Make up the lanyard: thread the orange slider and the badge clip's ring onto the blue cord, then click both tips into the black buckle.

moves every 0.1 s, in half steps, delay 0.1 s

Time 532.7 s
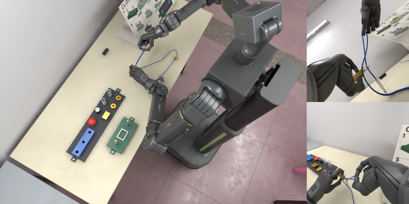C569 R508785429480575437405500531000t515533591i518542592m506538553r492536547l482535543e601742492 L492805412428547551538588473005t515474590i515450592m506462553r492464547l482465543e524785311

R498494493 L498496493
R495490485499502501500 L494496486
R490486478 L489496479
R487484472 L486496474
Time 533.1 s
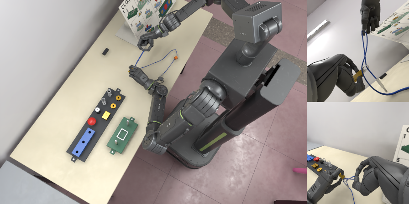C569 R508784429479575437405500531000t515533591i518542592m506538553r492536547l482535543e600742491 L491805411428547551538588473005t515474590i515450592m506462553r492464547l482465543e523784310

R486482471 L483494471
R487484470 L483494471
R487484472 L484496475
R490486478 L489496479
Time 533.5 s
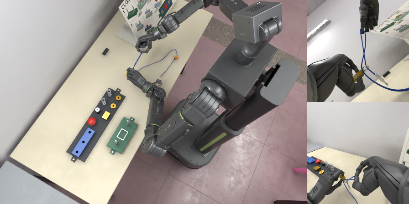C569 R505782423479574436405500531000t515533591i518542592m506538553r492536547l482535543e596743489 L488804406428547551538588473005t515474590i515450592m506462553r492464547l482465543e522780305

R495490485 L494498486
L498498493
hold
hold
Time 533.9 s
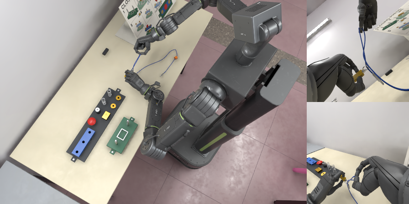C569 R503780421479574436405500532000t515533591i518542592m506538553r492536547l482535543e594743488 L486804404428547551538588473005t515474590i515450592m506462553r492464547l482465543e522779304

hold
hold
hold
hold
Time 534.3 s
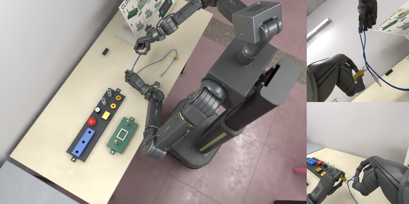C569 R503780421479574436405500532000t515533591i518542592m506538553r492536547l482535543e594743488 L486804404428547551538588473005t515474590i515450592m506462553r492464547l482465543e522779304

R492508503499502501500 L499504499496500496500
R479518508497504500500 L496510499494502492500
R465528512497506500500 L490516499491502486500
R457536512497508500500e475518480 L487520499488500484500
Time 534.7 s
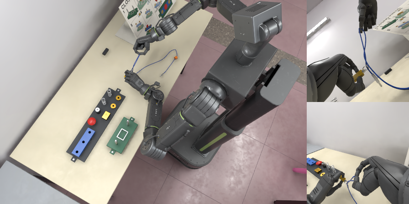C569 R502781421478574436405500532000t515533591i518542592m506538553r492536547l482535543e594744488 L486805403429549550540587472005t515474590i515450592m506462553r492464547l482465543e521779304

R450542514497510503500e470520476 L484524499485500481500
R446544516497512503500e470526473 L484524499485500478500
R442548518496514502500 L483522504483500477500e479486505
R439552518496518502500 L479522508482500476500
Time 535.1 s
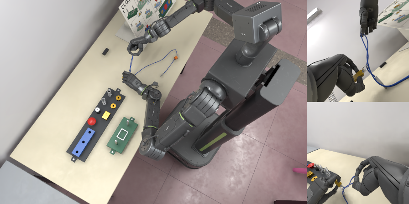C569 R492789424474572436407500538000t515533591i518542592m506538553r492536547l482535543e588748483 L483810403436562545550579464005t515474590i515450592m506462553r492464547l482465543e519777303

R433554518497520503500 L475520513482500476500
R429556517497524503500 L473518516481500473500
R429558517496524504500 L471514520481500473500
R431556514496524504500 L470512522481500473500
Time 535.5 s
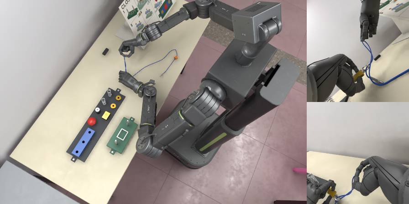C569 R481798427467571437412500547000t515533591i518542592m506538553r492536547l482535543e583754477 L479814405444574539560568457005t515474590i515450592m506462553r492464547l482465543e516775305

R437554514496522504500 L472510523482502476500
R441550512497520503500 L472508526482502476500
R446548513497518503500 L473506527482500476500
R450546511497516503500 L472504526483500477500
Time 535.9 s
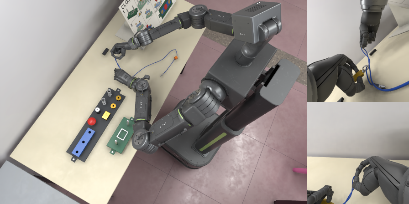C569 R468808429458568440419500558000t515533591i518542592m506538553r492536547l482535543e575762463 L473817409459586529570551450005t515474590i515450592m506462553r492464547l482465543e511773312

R457540510497514503500 L477502523486500480500
R466532508499510501500 L481502518489500485500
R479518505 L489500512492500491500
hold
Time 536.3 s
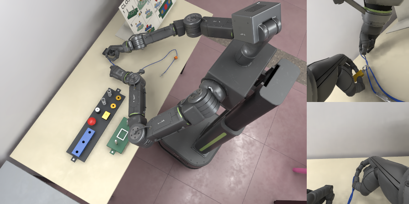C569 R460815431453567442423501564000t515533591i518542592m506538553r492536547l482535543e569763453 L469818412469592522575538446005t515474590i515450592m506462553r492464547l482465543e507771316

hold
hold
hold
hold
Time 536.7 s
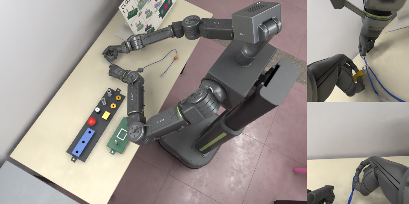C569 R459816432453567443423500564000t515533591i518542592m506538553r492536547l482535543e569763452 L469818413470593521576536446005t515474590i515450592m506462553r492464547l482465543e507771317

hold
R506498500
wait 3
Rt500507496i499494496m500500501
R504496498t500501498i499500498m500499504r500499501l500500502
Rt500495499i498507499m500499507r500499505l501498506
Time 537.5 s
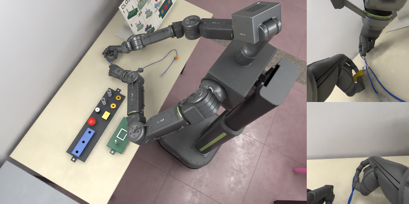C569 R459816432453567443423500564000t515533591i518542592m506538553r492536547l482535543e569763452 L469818413470593521576536446005t515474590i515450592m506462553r492464547l482465543e507771317

Rt499492500i497511500m500501506r500498508
Ri498511501m500500505l500499503
Ri498506500m500500504l500500502
Ri499502500
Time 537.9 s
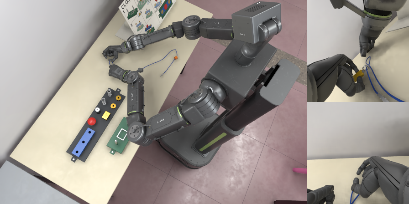C569 R459816431453567443423500564007t515526591i515553592m506537561r492533555l482533548e569763452 L469818413470593521576536446005t515474590i515450592m506462553r492464547l482465543e507771317

Lt501495498i501505497
Rl500500501
hold
hold
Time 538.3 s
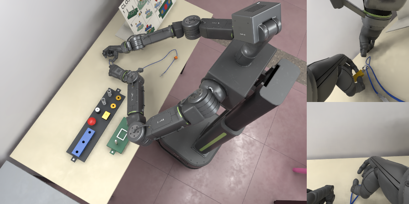C569 R459816431453567443423500564008t514525591i515554592m506537563r492534555l482533550e569763452 L469818413470593521576536446006t515474590i515450592m506462553r492464547l482465543e507771317

hold
R506494502499500499500 L500498500499500499500
R509488505498500493500 L497500500495500493500
R512476511498500485500 L492500500489500485500
R516464515499500475500 L486502501483500474500e473472524
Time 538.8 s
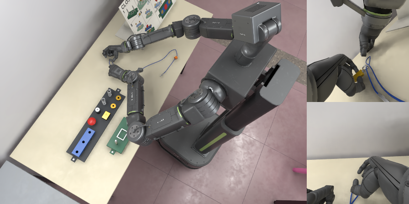C569 R460815432453567443423502564008t514525591i515554592m506537563r492534555l482533550e569762453 L469818413471594520576535446006t515474590i515450592m506462553r492464547l482465543e507771317

R521456519500498467500 L483504501478500467500
R522454520498498463500 L480504501474500463500
R521458516497496468500 L482506502477500466500
R516468509496496478500 L487508502483500474500
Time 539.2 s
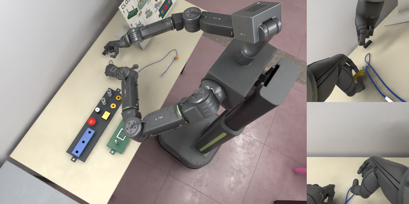C569 R462809435465574442425515564008t514525591i515554592m506537563r492534555l482533550e567754458 L466820412488599508581515443006t515474590i515450592m506462553r492464547l482465543e502766321

R512480505498498487500 L494510500489500485500
R509488502 L499506499495500493500
hold
hold
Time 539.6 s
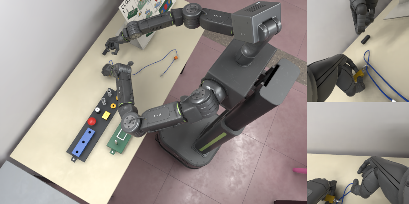C569 R464805436474576440426524563008t514525591i515554592m506537563r492534555l482533550e567750460 L464821412500600500582500443006t515474590i515450592m506462553r492464547l482465543e500765325

hold
hold
R520496496504498501500t500501499i500498499 Lt500498499i500503499
R539492492507496504500t501504498i501496498m500500498r500500499l500500499 Lt500499500i500501500
R574488486513494506500t500501499i500499500m499500500r499500500l501500500 Lt500501500i500499500
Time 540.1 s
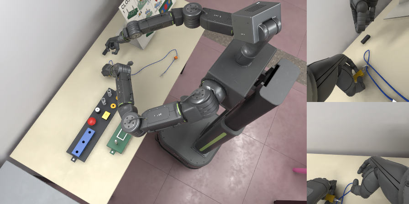C569 R466805436474577441426523563007t514525590i515553591m506537563r492534555l482533550e568750463 L464822412500600501582500442006t515474590i515450592m506462553r492464547l482465543e500765325

R605482478519494509500t500503499i500498500m500500499r500500499l500500499 Lt500502500i500498500
R630480471523492510500t500505499i500496499m500500497r500500498l500500498 Lt500503500i500498499
R644480468526490510500t500499501i500501501m500500501r500500501l500500501 L503496500t500503500i500497500
R650484467529490504500l500500501 L503486500501500499500t499507501i499491500m500501504r500501503l500500501
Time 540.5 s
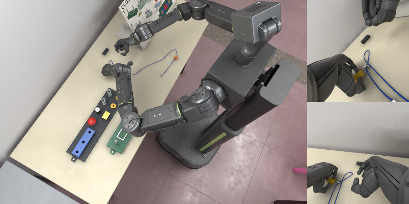C569 R483803433472582450423512562001t515530589i515550590m505537560r492533554l482533548e581750477 L464821412500600501582500442010t515477591i515447592m506462553r492464547l482465543e500765325

R650492467531492495500m500500502e558496546 L501472501503500497500t499505500i499492500m500500505l501502503
R650502467535496485500e536488529 L498450509m500500506r500502506l501502504
R647512467538500478500e512480516 L490436520500500500500m499500505r500501503l500501502
R647520467539502471500e480456501 L476446551489496506500m499501504l500500501
